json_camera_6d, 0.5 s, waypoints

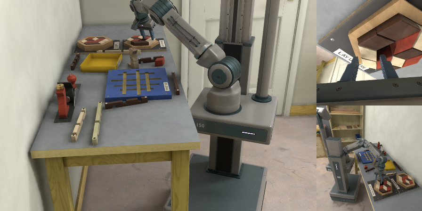R -55 -388 2080, 23 61 76, -90 -17 40, 45. Base. Camera 648, -2 -89 -45
{"arm": {"position": [-0.055, -0.388, 2.080], "rotation": [-0.378, 0.776, -0.504, -0.898, -0.175, 0.405], "gripper": 0.045}, "base": [0.000, 0.000, 0.000]}

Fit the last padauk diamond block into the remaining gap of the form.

{"arm": {"position": [-0.039, -0.377, 1.990], "rotation": [-0.330, 0.774, -0.541, -0.925, -0.148, 0.351], "gripper": 0.045}, "base": [0.000, 0.000, 0.000]}
